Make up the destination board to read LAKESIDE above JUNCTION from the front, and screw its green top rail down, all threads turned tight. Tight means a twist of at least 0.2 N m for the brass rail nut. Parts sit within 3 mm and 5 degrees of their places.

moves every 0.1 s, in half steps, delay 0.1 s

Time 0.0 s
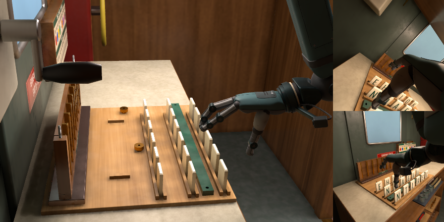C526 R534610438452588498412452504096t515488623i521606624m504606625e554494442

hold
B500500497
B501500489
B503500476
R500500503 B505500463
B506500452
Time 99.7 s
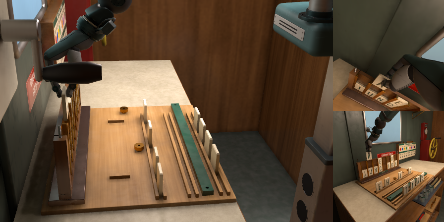C526 R444593456501598482400500493000t515536624i516554625m506545563e548504497

R494512500
R499510501
R503508500
R503508500
hold
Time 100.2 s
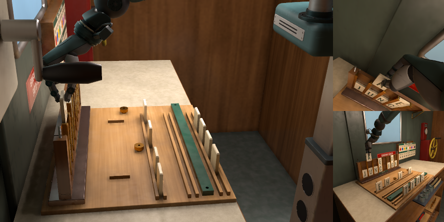C526 R443596456501598482400500493000t515536624i516555625m506545563e547508496

R500502500
hold
hold
hold
R501516501
R503532500t501507498i501494498
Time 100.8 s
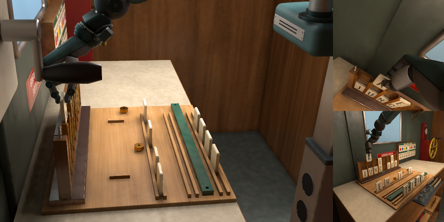C526 R443597456501598482400500493000t515536624i516555625m506545563e547509496

R503542500t500502499i500498499
R501538499t500499500i500501500
R500522500t500497500i500503500
R503502503t500495500i499505500
R514478506t500492500i499510500m500498503
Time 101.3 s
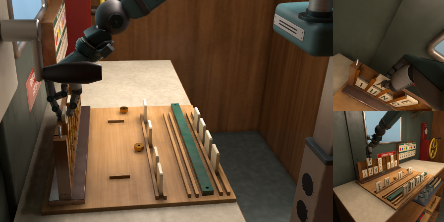C526 R443605456501598482400500493003t515533624i516558625m506545563e546514496

R534466512t500495500i499508500m500497505
R568474523i500505500m500500506
R597490534i500501500m500500504
R611508536m500500503
R611520536501498499500m500500502
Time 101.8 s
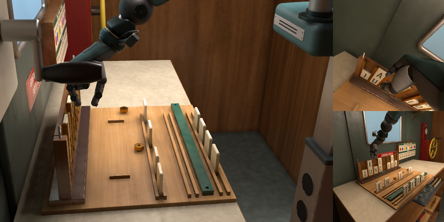C526 R461601462501598481400499493011t515528624i515565626m507543569e552492498

R609530536m500500502
R609536536503498497500m500500502
R609538536m500500502
R609538536503498500500m500500502
R607538535503496500500m500500502
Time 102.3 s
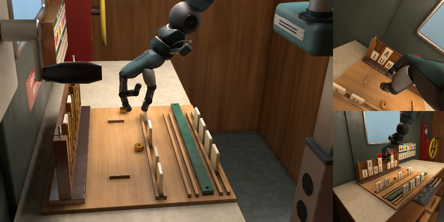C526 R489609472501599483400499491011t515528624i515565626m507543572e558482500

R607538535
R607538535503498497500m500501502
R607536535
R607536535503498500500
R603536534503498500500
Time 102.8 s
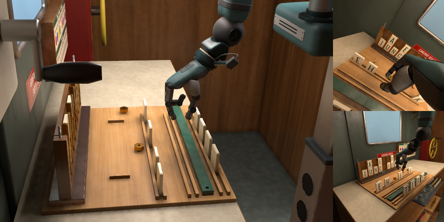C526 R516619481501599485401499489011t515528624i515565626m507544574e559481501

R580530528
R555520519501498499500
R531510509
R516506504
hold
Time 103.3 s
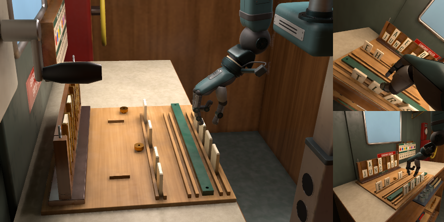C526 R529623486501599486401500488011t515528624i515565626m507544575e557484500

hold
R500500500
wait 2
R500522500
R500544500501498501500t500505500i500495500
R500554500
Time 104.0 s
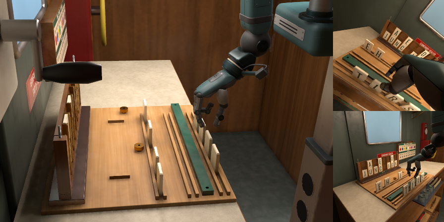C526 R530626486502599486401500488011t515528624i515565626m507544575e556485500

R500550500i500494500
R500530500t500504500i501494500
R500512500t500504500i501494500
Rt500504500i501494500
Rt500504500i501494500
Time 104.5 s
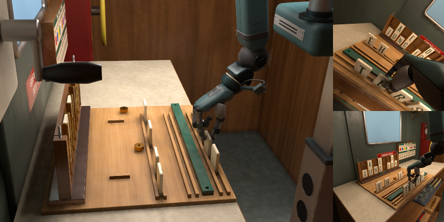C526 R529635486501599487401500487000t515535624i516556626m507544575e551495498

Rt500502499i500496498m500500499
Rt500506498i501493497m500500497
R503496500t501509497i501491496
R500476500i501492497m500500497
R500452500t501510497i501491497m500500497
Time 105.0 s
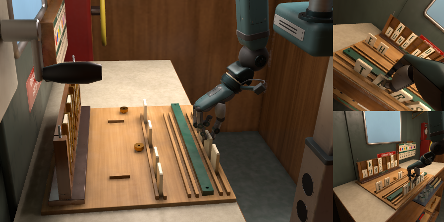C526 R530634486501599487401500487000t515536624i516554625m507544572e551495498

R501426501m500500497
R501414501m500500497
R500426500m500500497
R501448499
R500472497m500500497
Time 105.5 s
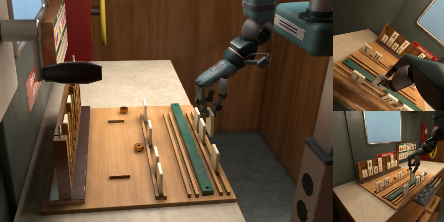C526 R530617486501599487401499487000t515536624i516554626m507544567e560478501

R500486500
R500494500501500499500m500500497
R500496500
hold
Rm500501499
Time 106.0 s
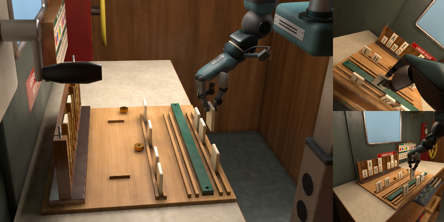C526 R530614486502599487401500487000t515536624i516554626m507545563e563474502

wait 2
B495500500
B483500500
R501500499500500500500 B468500500
B459500500
B460500500
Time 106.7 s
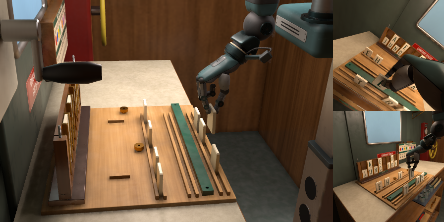C526 R530614481502599487401500487000t515536624i516554626m507545563e564474496

B472500500
hold
hold
hold
hold
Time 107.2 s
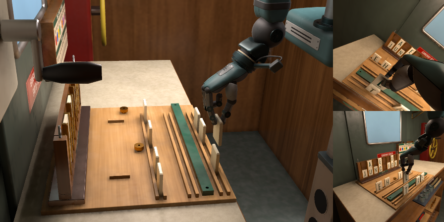C526 R532614469502599487401500487000t515536624i516554626m507545563e566474485

hold
hold
hold
hold
hold
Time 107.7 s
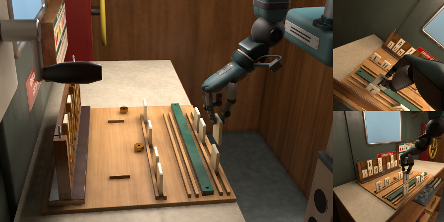C526 R532614469502599487401500487000t515536624i516554626m507545563e566474485

R477492491
R452482485
R425472478
R410466471
R400464466499500501500
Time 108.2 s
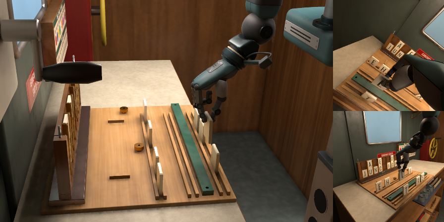C526 R524611466502599487401500487000t515536624i516554626m507545563e567472485

R397464466
R396464468500500503500
R396462468
R398462468
R397462466
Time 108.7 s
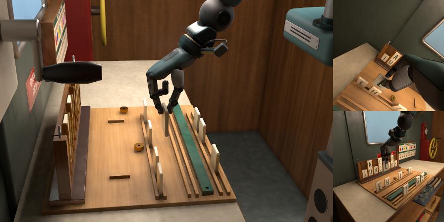C526 R495601456501599487401499487000t515536624i516554626m507545563e566474484

R397464466500500503500
R397464466
R398464468
R397466469
R394476472499502504500
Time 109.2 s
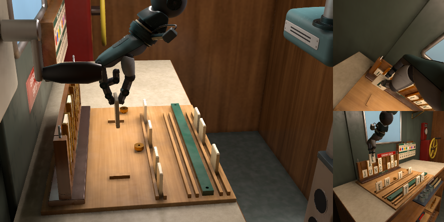C526 R471592448501599487401499487000t515536624i516554626m507545563e561482483

R396488476
R414500484
R438506491
R469510497
R489512500
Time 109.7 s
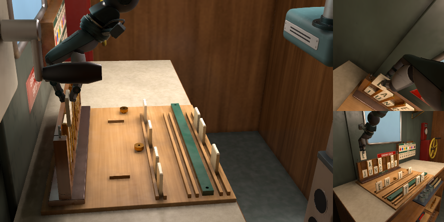C526 R447590443500599486401498487000t515536624i516554626m507545563e551502481

R499510501
R501508501
R501504501
hold
hold
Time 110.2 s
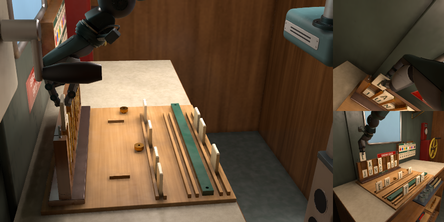C526 R446592443499599486401497487000t515536624i516554626m507545563e551503480

R500500500
hold
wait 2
R500502500499502499500
R497506500
R494508500499502499500
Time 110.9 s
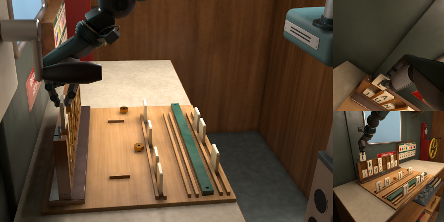C526 R446593443499599486401497488000t515536624i516554626m507545563e551503480

R492508500
R494510500
R500512500
R503508500
R503506500
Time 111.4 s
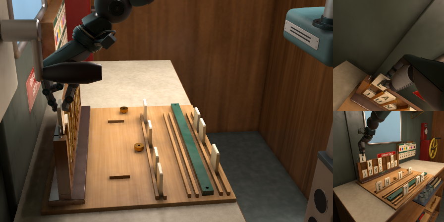C526 R445595442500599485401498489000t515536624i516554626m507545563e550507480

R500504500
R500502500
hold
hold
hold
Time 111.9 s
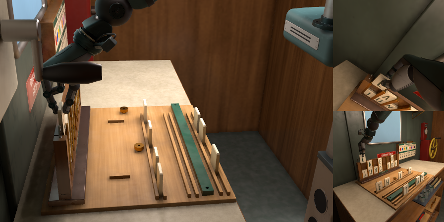C526 R445597442500599485401498489000t515536624i516554626m507545563e550507480

hold
R501516501
R503534500t502507498i501494498
R503544500t500502499i500498499
R501538499t500499500i500501500
Rt500497500i500503500
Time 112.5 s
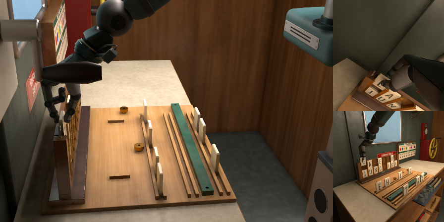C526 R445603442500599485401498489000t515535624i516555626m507545563e549511480

R503500500t500495500i499505500
R516480504t500491500i499511499m500498503
R534468512t500495500i499508500m500499504
R566472519t500498500m499499508
R596488526
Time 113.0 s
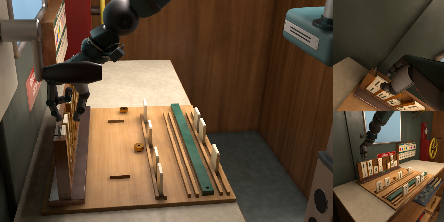C526 R450601444499599485401498489011t515528624i515565625m507544566e550506480

R611508531m500500503
R613520532501498499500m500500502
R611532531503498497500i500499500m500500502
R610536529503496497500
R610538529m500500502
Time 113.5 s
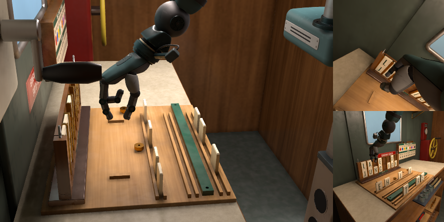C526 R477605452499599486401498488011t515528624i515565626m506543572e558486483

R609536531503498497500m500500502
R607536529503498497500
R607536529
R609538528503496497500
R607538529
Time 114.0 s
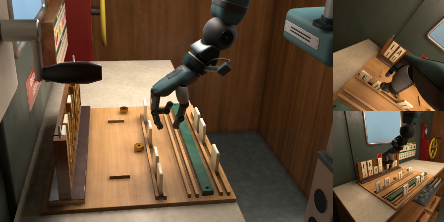C526 R505614460500599487401499486011t515528624i515565626m506543574e562480483

R607536529
R603534528501498499500
R582528521501496499500
R556520515
R530512507
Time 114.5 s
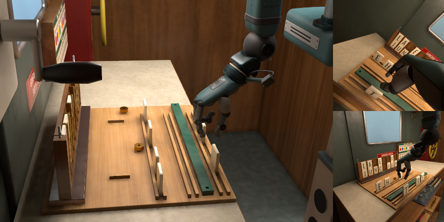C526 R531622467501599489401499483010t515528624i515565626m506543574e560483482

R514506506501500499500
R506502503
R503500500
hold
R500500500500500500500
R500500500
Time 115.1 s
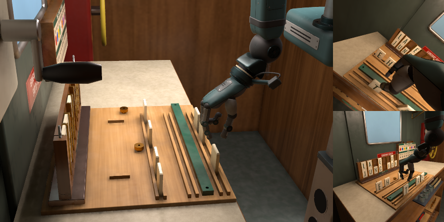C526 R532623468502599490401500483010t515528624i515565626m506543574e560483482

hold
R500504500
R500524500
R499544501t500505500i500494500
R499554501
R499550501i501494500
R501530501t500504500i501493500
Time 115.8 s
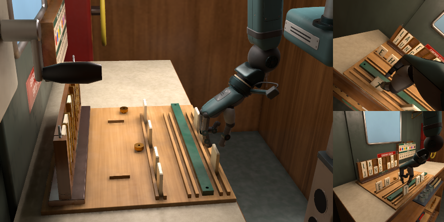C526 R532631468502599490401500483005t515532624i515561626m506543574e556490481

R501510501t500504500i501494500
R500500500t500504500i501493499
Rt500500499i500496499
Rt500504499i501494498m500500499
Rt501509497i502491497m500500497
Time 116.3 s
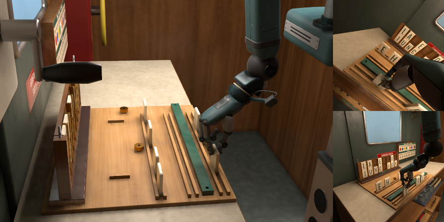C526 R532635468502599490401500483000t515534624i516554626m506543574e554495480

R500496500t501510497
R500478500t501510497i501491497m500500497
R500454500m500500497
R500426500m500500497
R503412500m500500497
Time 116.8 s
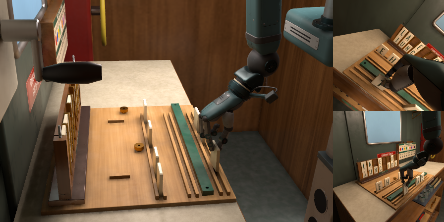C526 R532629468502599490401500483000t515536624i516554626m506543570e558486482

R503424500
R500448500m500500497
R499472499
R499486499m500500497
hold
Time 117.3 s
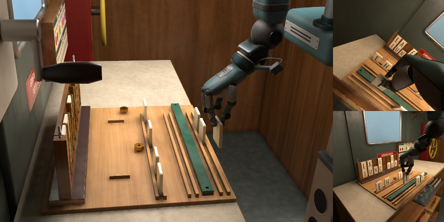C526 R532614468502599490401500483000t515535624i516554626m506543566e566474484

R501498501
Rm500501498
hold
hold
B503500500
B513500500
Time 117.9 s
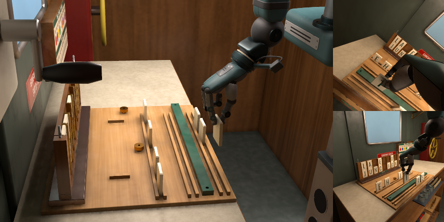C526 R532614468502599490401500483000t515535624i516554626m506544563e566474484

B528500500
B543500500
B554500499
B560500499
B563500499
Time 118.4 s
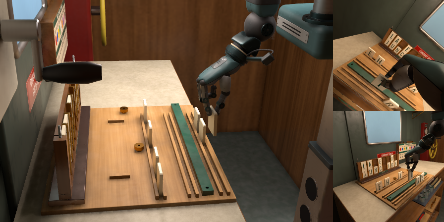C526 R530614484502599490401500483000t515535624i516554626m506544563e564474500

B562500500
B558500500
B549500500
B537500500
B521500500
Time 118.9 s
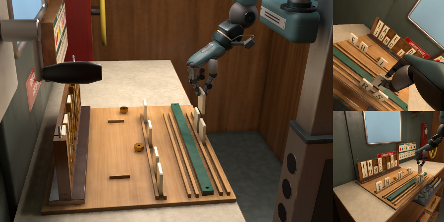C526 R525614514502599489401500483000t515535624i516554626m506544563e559474530

hold
hold
hold
hold
hold
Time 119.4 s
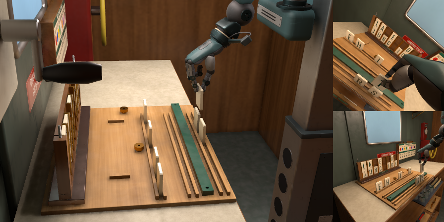C526 R524614518502599490401500483000t515535624i516554626m506544563e558474535

hold
hold
R477492494
R452482488
R424472479499502501500
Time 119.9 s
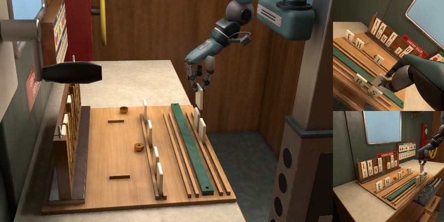C526 R522613518502599490401500483000t515535624i516554626m506544563e559473535

R408466475
R398464474
R396464473500500503500
R396464473
R396462473
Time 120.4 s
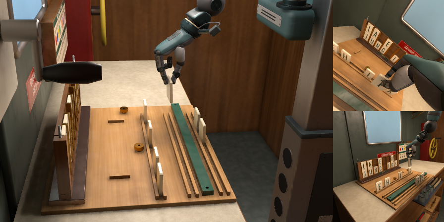C526 R497604511501599489401499484000t515535624i516554626m506544563e559473536

R396462473500502503500
R396462473
R397464475499502504500
R396462473
R396464473
